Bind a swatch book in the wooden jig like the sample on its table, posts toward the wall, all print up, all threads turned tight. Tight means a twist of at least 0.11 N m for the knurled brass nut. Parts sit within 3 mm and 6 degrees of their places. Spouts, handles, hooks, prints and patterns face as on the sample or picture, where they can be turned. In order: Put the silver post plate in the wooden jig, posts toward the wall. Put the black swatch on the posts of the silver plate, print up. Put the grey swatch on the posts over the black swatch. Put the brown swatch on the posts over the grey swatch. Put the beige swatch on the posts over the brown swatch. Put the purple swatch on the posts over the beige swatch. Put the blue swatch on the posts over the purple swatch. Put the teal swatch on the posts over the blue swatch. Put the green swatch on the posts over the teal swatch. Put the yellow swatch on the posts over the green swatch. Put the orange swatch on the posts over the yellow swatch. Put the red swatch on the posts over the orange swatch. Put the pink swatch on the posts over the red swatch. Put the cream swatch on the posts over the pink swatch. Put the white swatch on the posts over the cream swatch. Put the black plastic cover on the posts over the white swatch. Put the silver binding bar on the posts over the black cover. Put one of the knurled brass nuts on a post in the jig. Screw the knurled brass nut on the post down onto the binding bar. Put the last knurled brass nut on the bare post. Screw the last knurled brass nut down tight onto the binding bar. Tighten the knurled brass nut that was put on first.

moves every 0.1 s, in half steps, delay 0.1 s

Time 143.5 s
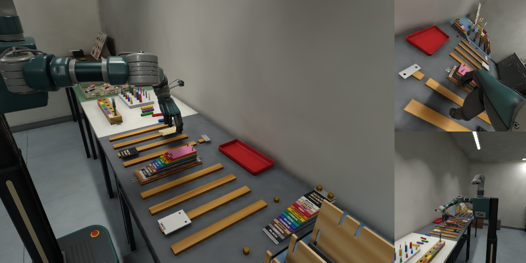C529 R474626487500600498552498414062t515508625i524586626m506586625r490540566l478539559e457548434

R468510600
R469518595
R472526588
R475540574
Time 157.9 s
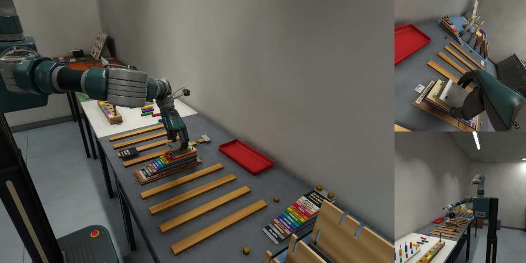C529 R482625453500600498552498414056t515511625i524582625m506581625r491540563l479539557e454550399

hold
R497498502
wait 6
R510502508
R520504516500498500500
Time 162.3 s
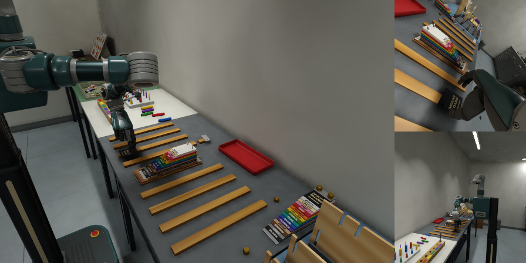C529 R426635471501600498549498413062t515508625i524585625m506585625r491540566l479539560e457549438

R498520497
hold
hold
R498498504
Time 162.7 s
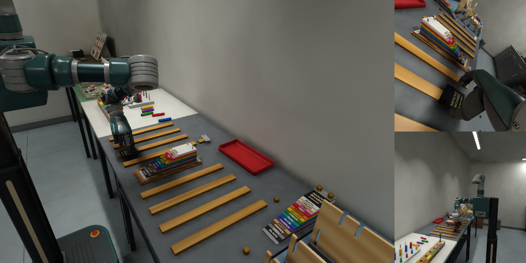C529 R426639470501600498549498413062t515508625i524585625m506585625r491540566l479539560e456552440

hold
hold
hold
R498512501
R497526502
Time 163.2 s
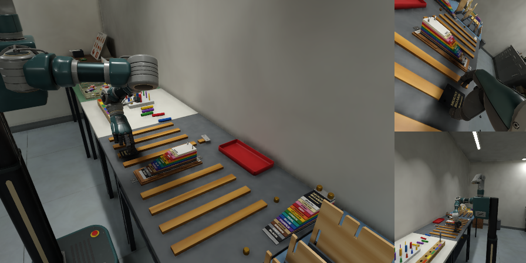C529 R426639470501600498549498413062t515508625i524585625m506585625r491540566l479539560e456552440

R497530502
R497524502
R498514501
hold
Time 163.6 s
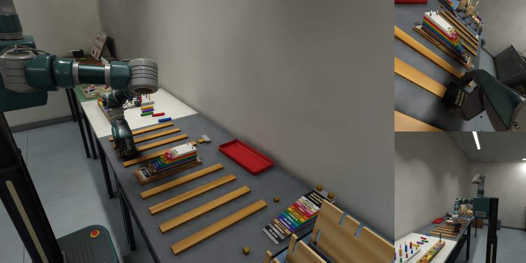C529 R425644471500600498549498413062t515508625i524585625m506585625r491540566l479539560e456555442

hold
Rt500502500i500497500m500497500
Rt500504500i500494500m500495500
Rm500495500
Rt500504500i500496500m500496500
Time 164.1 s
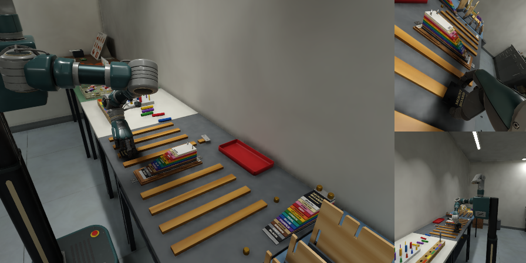C529 R426645471500600498549498413057t515510625i524582625m506582625r491540566l479539560e456556442

Rt500501500i500499500m500499500r499500499
R496500501m500501500l500500499
Rr500500498l500500498
Rt500503500m500499500r500500498
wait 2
Rt500501500m500499500
Rt500499500i500499500m500501500
Ri500501500
Rt500498500i500502500m500503500
Rt500498500i500503500r500500501
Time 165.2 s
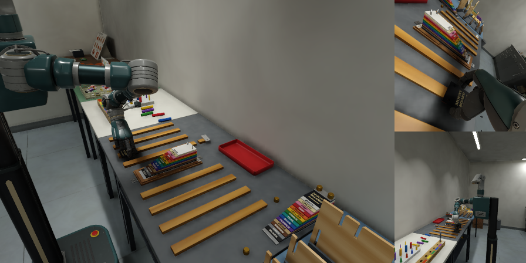C529 R425645471500600498549498413057t515509625i524581625m506582625r490540564l479539558e456556442

Rm500503500
R498500501t500499500i500503500l500500501
R498502501r500500501
Rr500500501l500500501
Rr500500501l500500501
Rt500502500i500497500m500497500
Rt500504500i500495500m500495500
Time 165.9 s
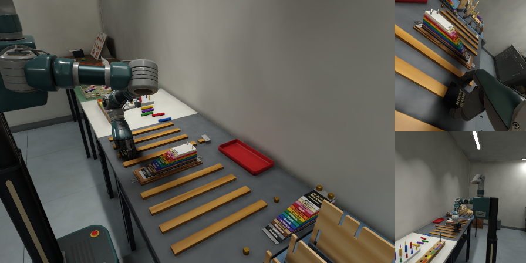C529 R425645471500600498549498413063t515508625i524585625m507585625r490540566l478539559e456556442

Ri500495500m500495500
Rt500504500i500496500m500496500
Rt500501500i499499500m500499500
Rr500500499l501500499
Rr500500498
Rt500502500l501500498
Rl500500499
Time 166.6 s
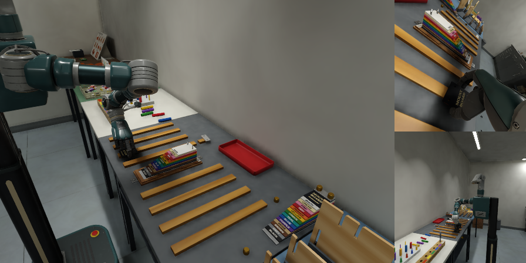C529 R425645471500600498549498413056t515509625i523581625m507581625r490540565l479539559e456556442

hold
Ri501499500
R497498499r500501499
R497482499
R498462501
R506434498
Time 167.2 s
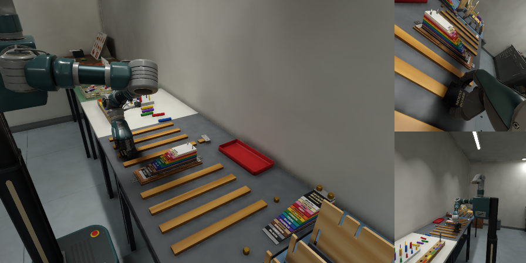C529 R425644471500600498549498413056t515510625i524581625m507581625r490541563l479539558e456555442

R518420495500498500500
R544422487
R569436478
R589454472500498500500
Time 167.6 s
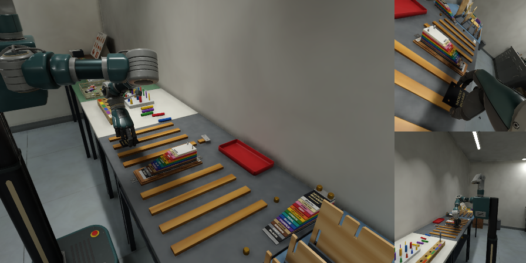C529 R430630470500600499550499413056t515510625i524581625m507581625r490541563l479539558e457545435

R598470471
R604484469499498498500
R606488468499498498500
R606494468
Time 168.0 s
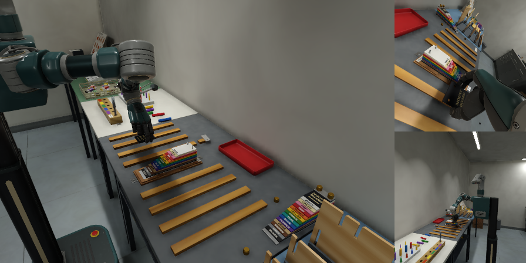C529 R450623464500600499550499414056t515510625i524581625m507581625r490541563l479539558e457537418

R606496468499498498500
R602500469
R594500472e493492471
R569506478
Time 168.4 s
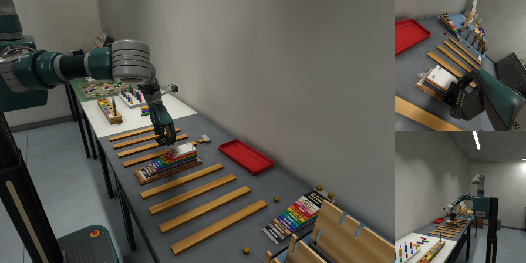C529 R472622457500600498551498414056t515510625i524581625m507581625r490541563l479539558e456536408

R544510487
R520508494
R506504498
hold
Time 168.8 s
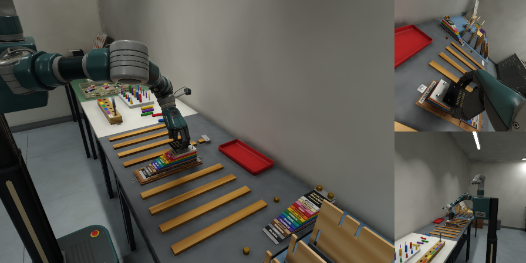C529 R483624454500600498551498414056t515510625i524581625m507581625r490541563l479539558e455536406

hold
hold
R496500501
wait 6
R510500508500498500500
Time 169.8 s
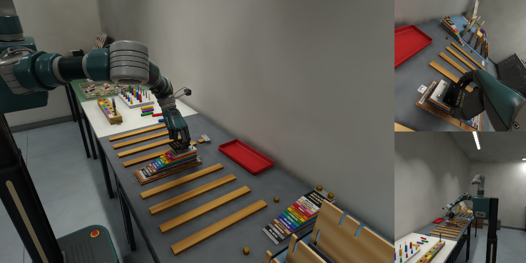C529 R483625454500600498551498414056t515510625i524581625m507581625r490541563l479539558e456536406

R522502515
R525504517
R520504513500498500500
R510504508
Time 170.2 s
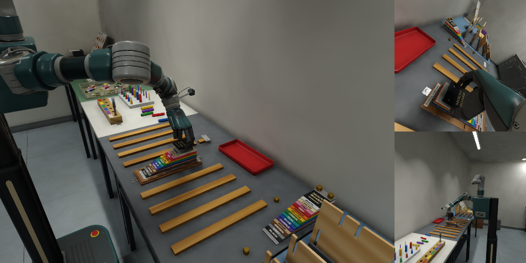C529 R487626456500600498552498415056t515510625i524581625m507581625r490541563l479539558e456537409

R502504503
R498506501501500497500
R498510501
R496516501
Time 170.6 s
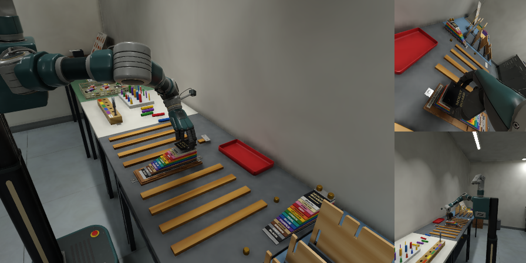C529 R489627457501600498553498415056t515510625i524581625m507581625r490541563l479539558e456538410

R496520501500500500500e502518499
R497514499t500501500e502518499
Rt500499500i500501500m500501500
Rt500498500i500502500m500502500
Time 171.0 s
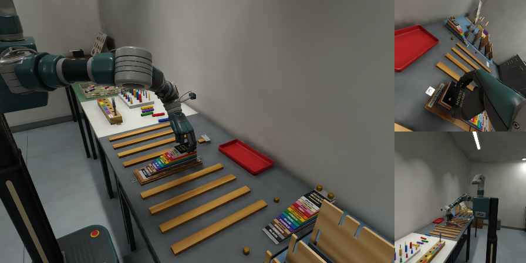C529 R489630457500600498553498415056t515509625i524581625m507581625r490541563l479539558e457541410

Rt500498500i500503500m500503500
Ri500503500m500503500
Rt500500499i500503500m500503500r500500502l500500501
Rt500501500
Rl500500502
Ri499500500r500500501
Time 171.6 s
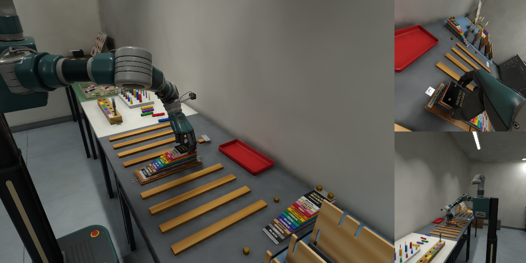C529 R489630457500600498553498415062t515508624i524585625m507585625r490541564l478539558e457541410

hold
R497496502
R497482502t500499500
R497462502
R497436499
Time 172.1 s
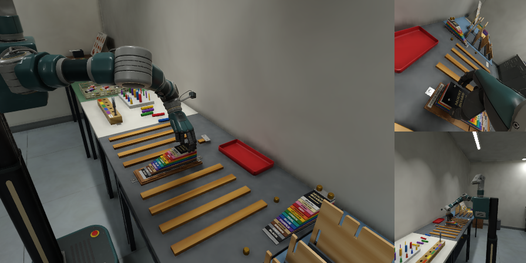C529 R489628457501600498553498415062t515508625i523585625m507586625r490541565l478539560e457540410

R499418503500502500500
R505410518500506500500
R512418540500508500500
R524442568500510500500
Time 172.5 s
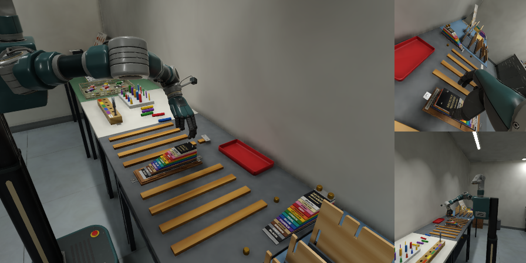C529 R489612459501600499551498414062t515508625i523585625m507586625r490541565l478539560e455534407

R534468588500510500500
R538490597498512501500
R541496598500512500500
R540500596500510500500
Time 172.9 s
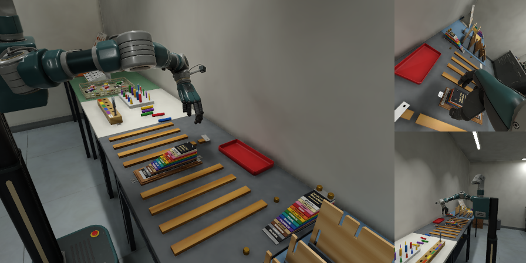C529 R496606474500600498545498411062t515508625i523585625m507586625r490541565l478539560e457532424

R537500593502508499500
R533502586
R528504575501502497500
R520508552
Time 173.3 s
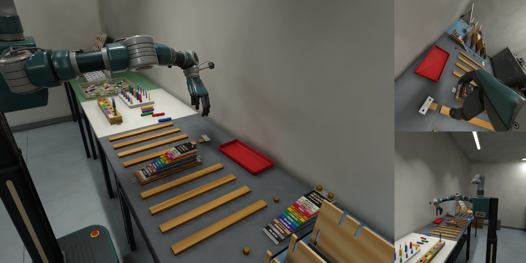C529 R504607493499600498539499408062t515508625i523585625m507586625r490541565l478539560e454538447

R510512527
R503508508
hold
hold
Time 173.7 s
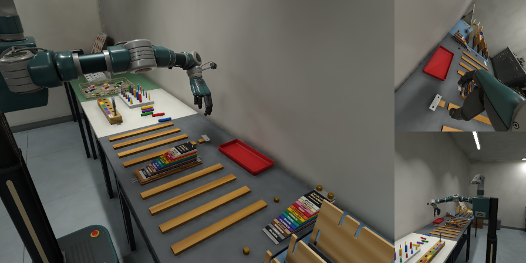C529 R507609501500600498539498408062t515508625i523585625m507586625r490541565l478539560e451542457

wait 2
R497500499
R497512499e497516507
R497528499e497530509
R496542501e497546507
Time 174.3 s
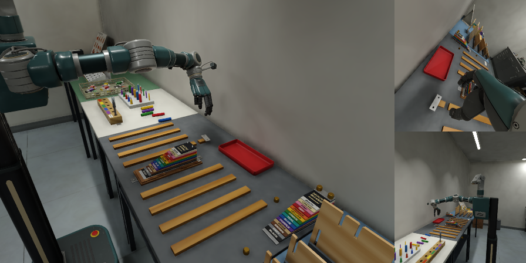C529 R507609501500600498539498408062t515508625i523585625m507586625r490541565l478539560e451543457

R496550501e499556506
R496554501e498558504
R496550498e497552507
R497542499e497548507
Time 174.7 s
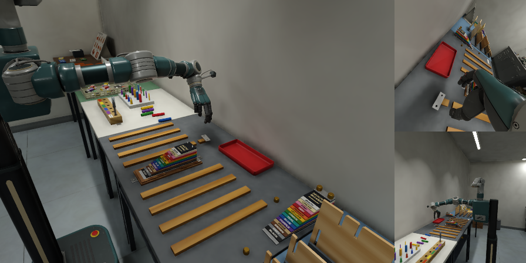C529 R507620501500600498539498408062t515508625i523585625m507586625r490541565l478539560e451553458

R496542501e497548507
R496546501e498552504
R496542501e498550504
R497542499e498550504
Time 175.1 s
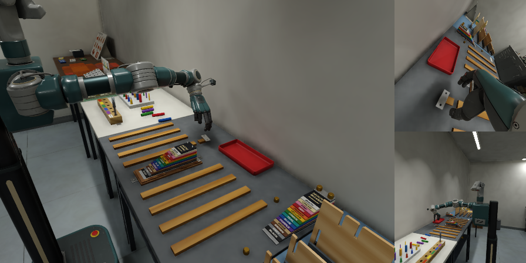C529 R507630501500600498539498408062t515508625i523585625m507586625r490541565l478539560e451562458

R497538499e498546504
R497532499e498542504
R496518501e498530504
hold
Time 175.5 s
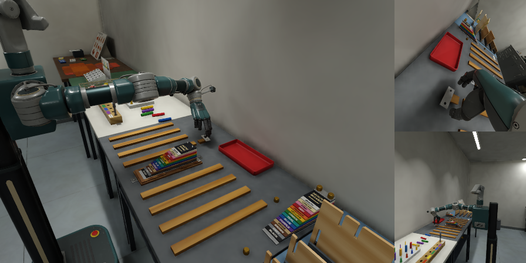C529 R507637501500600498539498408062t515508625i523585625m507586625r490541565l478539560e451570458

R497498499
hold
hold
hold
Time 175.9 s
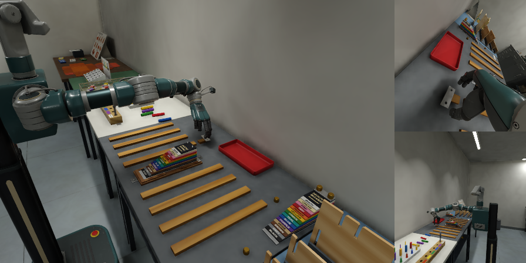C529 R507638501500600498539498408062t515508625i523585625m507586625r490541565l478539560e451572458

R503506505
R511512509
R511522509
R509528506
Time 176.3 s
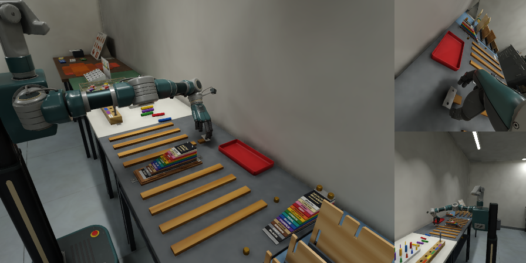C529 R509640501500600498539499408062t515508625i523585625m507586625r490541565l478539560e450574460

R502528503
R498520501
R496510501
R496502498
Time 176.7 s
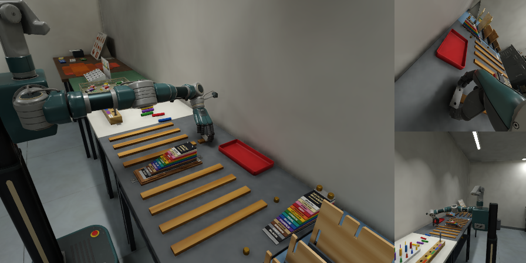C529 R510645502500600498539498408062t515508625i523585625m507586625r490541565l478539560e448578464

hold
Rt500502500i500497500m500497500
Rt500504500i500495500m500495500
Ri500495500m500495500
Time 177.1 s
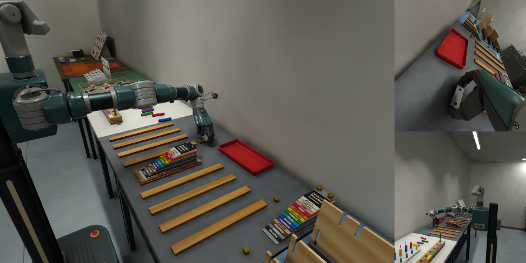C529 R510646502500600498539498408062t515508625i523585625m507585625r490541565l478539560e448578463

Rt500504500i500496500m500496500
Rt500502500i500499500m500499500
Rt500503500r500500499l501500498
Rt500504500i500499500m500499500r500500497
Rl501500497
